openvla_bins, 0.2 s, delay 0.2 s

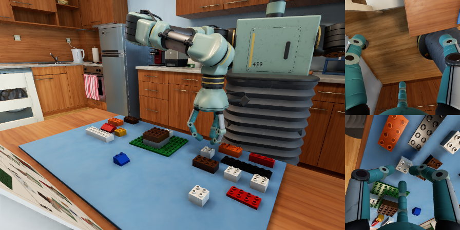R 106 67 559, -1 95 31, -58 25 -78, 32, tips 0 -26 144, 20 11 144, -20 11 143. L 527 -48 288, 0 95 31, -94 -11 32, 142, tips 0 82 147, 71 -41 147, -71 -41 147. Base. Camera 1050, 0 -95 -31

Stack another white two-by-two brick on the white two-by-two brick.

128 128 128 128 128 128 84 128 128 128 128 128 128 128 128 128 128 128 128 128 128 128 255 128 128 128 128 128 128 128 128 128 128 128 128
